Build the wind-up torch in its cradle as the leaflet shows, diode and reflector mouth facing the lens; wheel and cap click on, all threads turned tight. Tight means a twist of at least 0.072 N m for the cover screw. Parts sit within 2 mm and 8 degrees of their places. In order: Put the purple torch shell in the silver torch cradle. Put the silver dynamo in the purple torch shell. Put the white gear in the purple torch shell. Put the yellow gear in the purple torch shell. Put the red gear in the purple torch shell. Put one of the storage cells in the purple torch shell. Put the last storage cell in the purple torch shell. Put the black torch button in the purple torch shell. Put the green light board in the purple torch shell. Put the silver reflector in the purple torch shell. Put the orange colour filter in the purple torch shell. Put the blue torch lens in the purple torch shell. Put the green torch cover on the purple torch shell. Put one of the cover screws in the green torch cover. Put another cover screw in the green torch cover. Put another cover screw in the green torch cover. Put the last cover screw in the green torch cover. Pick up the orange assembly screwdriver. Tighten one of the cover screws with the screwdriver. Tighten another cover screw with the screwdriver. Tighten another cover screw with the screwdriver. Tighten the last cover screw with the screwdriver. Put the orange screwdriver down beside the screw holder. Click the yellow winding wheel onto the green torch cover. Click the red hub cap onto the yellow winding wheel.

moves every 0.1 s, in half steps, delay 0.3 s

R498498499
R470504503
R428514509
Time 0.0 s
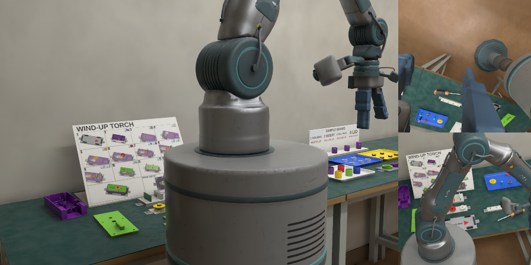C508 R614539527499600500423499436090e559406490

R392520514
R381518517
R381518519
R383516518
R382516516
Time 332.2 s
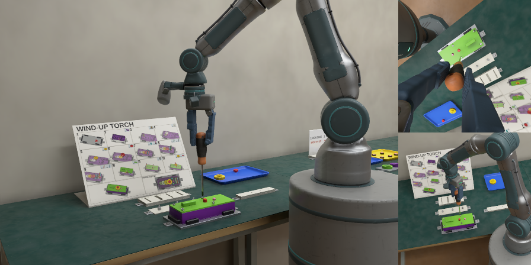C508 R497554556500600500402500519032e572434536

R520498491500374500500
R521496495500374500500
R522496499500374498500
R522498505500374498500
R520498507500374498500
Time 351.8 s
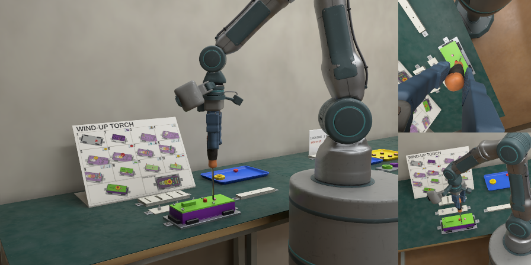C508 R511553539500600500491500400032e586431530

R510498516502374500500
R507498519501374498500
R500498518502374500500
R496498517502374500500
R494498516502374500500
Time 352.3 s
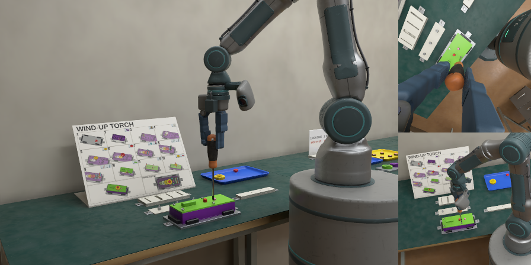C508 R514554543500600500585500448032e588431530

R491498514502372500500
R488498511502372500500
R489498507502382501500
R495498503500424502500
R500498500500470502500
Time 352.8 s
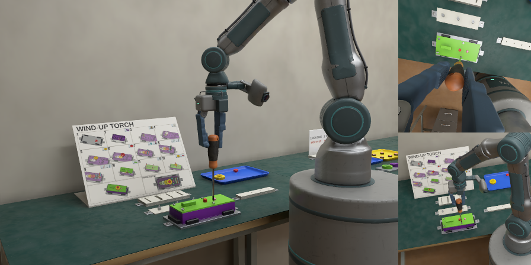C508 R513554547500600500584500554032e586431531

hold
R504496499500500500500
R502496500500498500500
hold
R502498500
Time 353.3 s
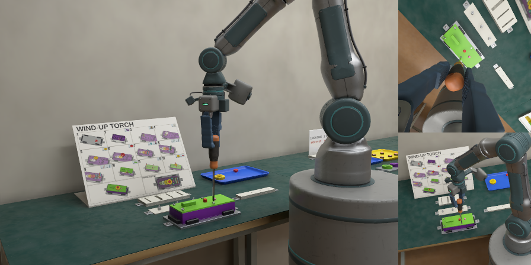C508 R511554548500600500542500591032e584431532

R504502499500502500500
R504508499498504500500
R504508499498512500500
R506506499500526500500
R513502493500562500500
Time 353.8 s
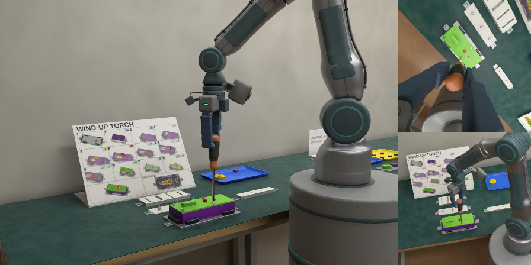C508 R511554548500600500541500591032e584431532

R518502489500600500500
R517502486498620500500
R513502485498624500500
R508502482498624500500
R505502480498624500500
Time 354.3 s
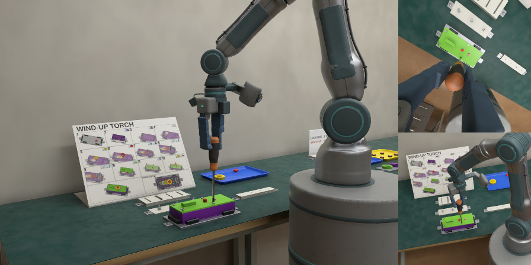C508 R513555547500600501575500567032e585431532

R502502481497626503500
R498502482497626503500
R492502483499624502500
R488502484499624502500
R487502489499624504500
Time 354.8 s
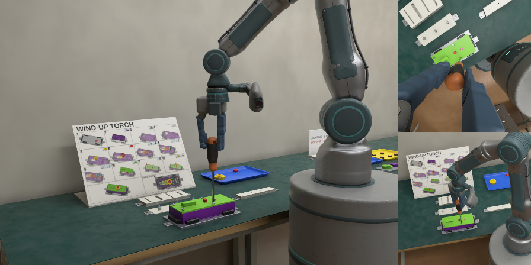C508 R514556543501600501593500464032e586431531

R486502493499624504500
R483502498499624504500
R482502500501626504500
R485502506501626504500
R486502510503624503500
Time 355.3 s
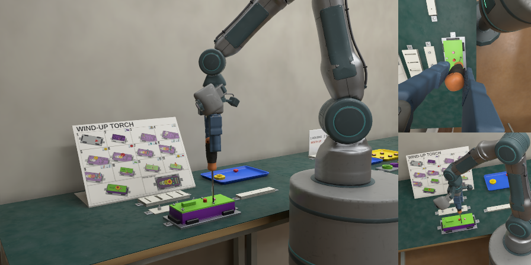C508 R511556540502600500511500401032e583431530

R489502513502624501500
R492502516502624501500
R496502517502626501500
R500502518502626501500
R504502517502624501500
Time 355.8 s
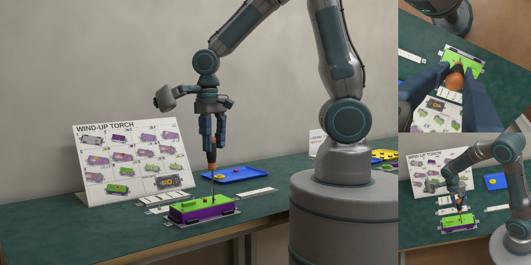C508 R507556541501600499417501445032e579432531

R506502515502616500500
R506502509502576500500
R505502503502532500500
hold
hold
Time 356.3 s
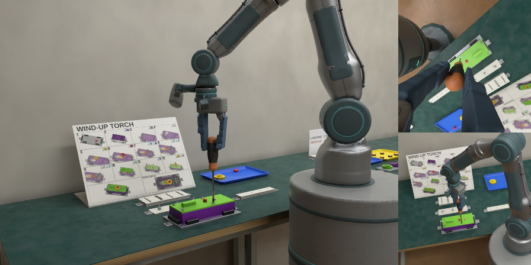C508 R506556545500600499412501548032e579432532

R504492499
R503484497500492500500
R502484489500450500500
R502490483500404500500
R503496479500378500500
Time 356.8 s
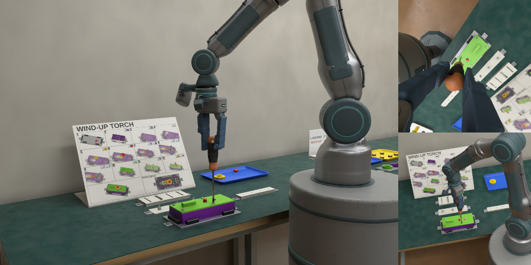C508 R506555545500600500419500559032e579432532

R507498480500376500500
R513498485500374500500
R516498488498374500500
R518498489498374500500
R521498493500374500500
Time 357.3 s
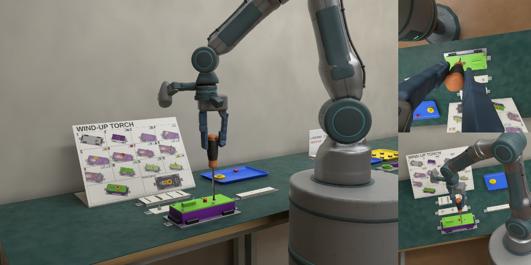C508 R506554541501600500403501475032e581432531

R522498497500374500500
R521498501500374498500
R520498505500374498500
R519498510500374498500
R517498512500374500500
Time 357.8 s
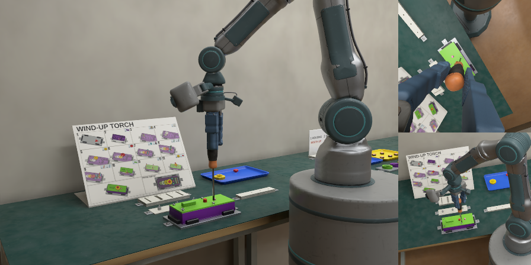C508 R511554539500600500480500402032e585431530

R514498515502374500500
R508498517502374500500
R505498519501374498500
R500498518501374498500
R498498517502374500500
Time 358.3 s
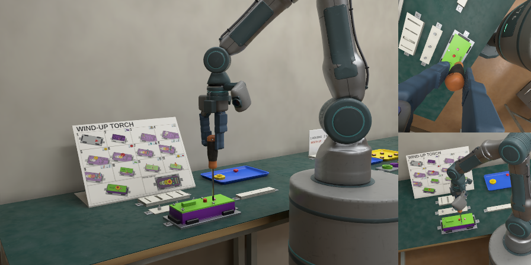C508 R514554542500600500579500439032e588431530

R494498516502374500500
R491498514502374500500
R488498509502374500500
R491498504500382502500
R494498501500422502500
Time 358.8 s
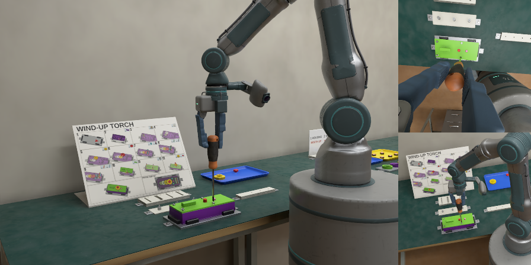C508 R513554547501600500590500545032e586431531

R500496502500468502500
hold
hold
R502502500
R502508500500504500500
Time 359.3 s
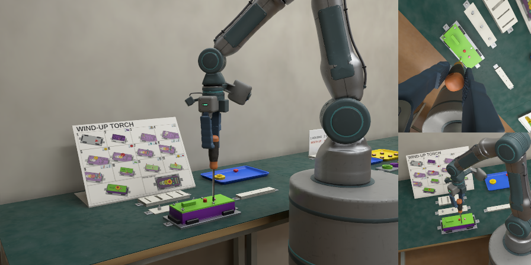C508 R511554548500600500541500591032e584431532

R504508499500512500500
R507504496498526500500
R513504493498564500500
R518504488498600500500
R517502484498620500500
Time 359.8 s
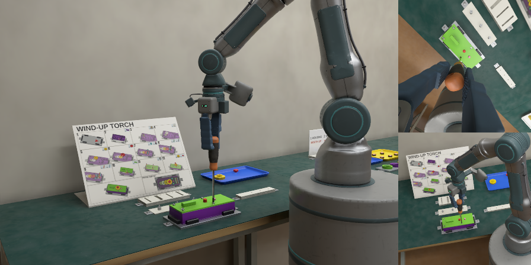C508 R511555548500600500546500589032e583431532

R514502482498624500500
R508502482496624501500
R505502480496624501500
R502502481497624503500
R497504480497624503500
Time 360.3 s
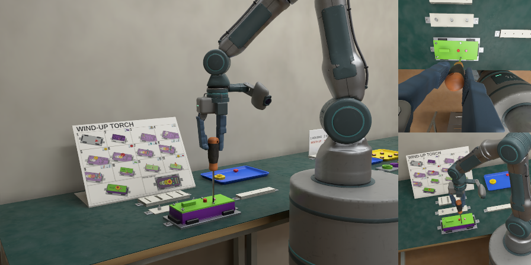C508 R514556545500600502598500518032e586431531

R492502483497624503500
R488502484499624502500
R487504489499626504500
R486504491499626504500
R485504497499624504500
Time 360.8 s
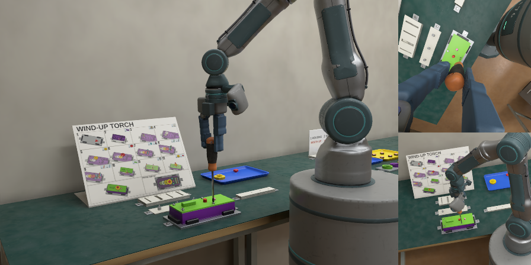C508 R513556541501600501561500421032e585431530

R484504502501624504500
R485504506501624504500
R486504510501626504500
R489504513502626501500
R491504514502624501500
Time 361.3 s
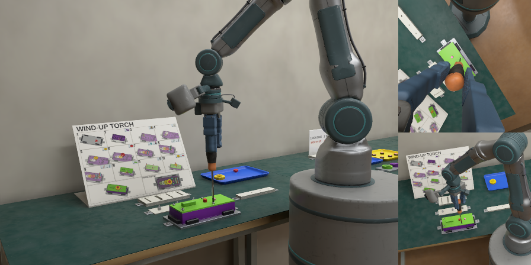C508 R509556540502600500457500410032e582432531

R496504517502624501500
R500504518502624501500
R504504517502624501500
R506504515502616500500
R506504509502576500500
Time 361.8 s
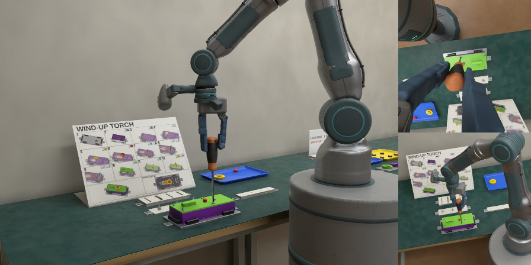C508 R506556543501600499400501497032e579432532

R505504503502532500500
hold
hold
R504494499
R503484497500492500500
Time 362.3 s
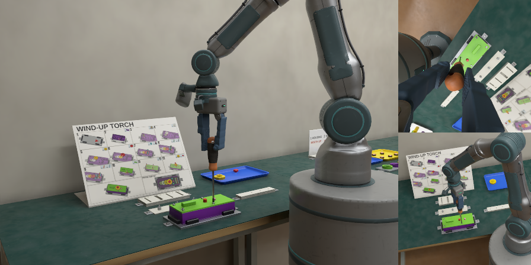C508 R506556545500600500420500560032e579432532

R503484489500450500500
R504490481500404500500
R505496478500378500500
R508498482500376500500
R513498485500374500500
R516498488500374500500
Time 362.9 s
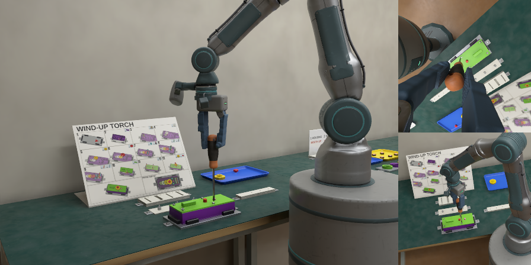C508 R506554543500600500405500530032e580432532

R518496491498374500500
R521498495498374499500
R522498499500374498500
R521498501500374500500
R520498505500374500500
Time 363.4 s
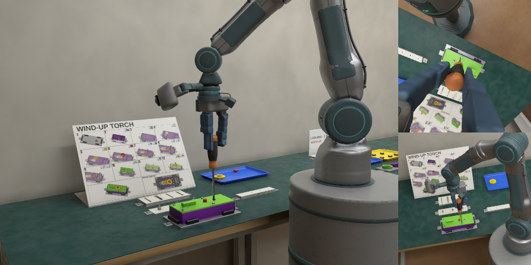C508 R508554540500600501431500428032e583431530

R519498510500374498500
R513498513501374498500
R512498516501374498500
R508498517502374500500
R507498519500374500500
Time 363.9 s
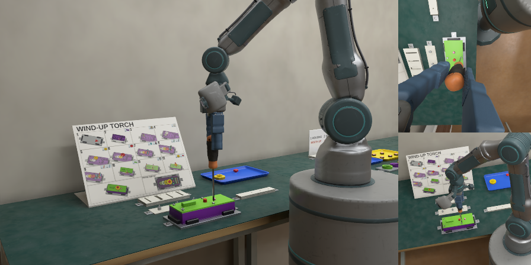C508 R513554541500600500535500406032e587431530

R500498518502374500500
R496498517502374500500
R491498514502374500500
R491498513502374500500
R490498509502372500500
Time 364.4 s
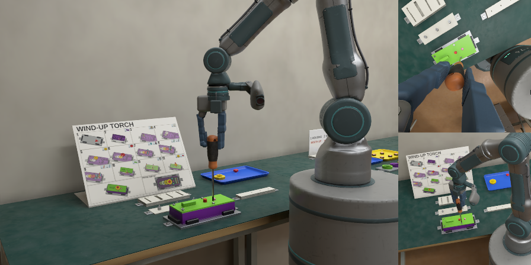C508 R514554545500600500600500490032e587431531

R491498506502380501500
R495498503500424502500
R498498500500470502500
hold
hold
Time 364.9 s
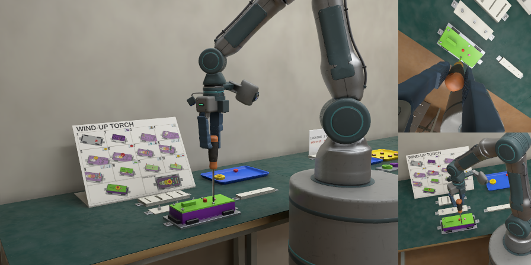C508 R511555548500600500553500585032e584431532

R504500499
R504504499500504500500
R506506499500512500500
R508504498498526500500
R513504495498562500500
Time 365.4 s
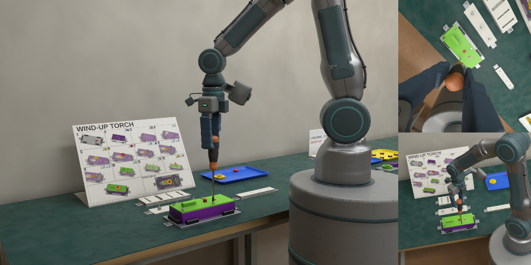C508 R511555548500600500542500591032e584431532

R518504489498598500500
R517502486498620500500
R514502482498624500500
R508502482496624501500
R505502480496624501500
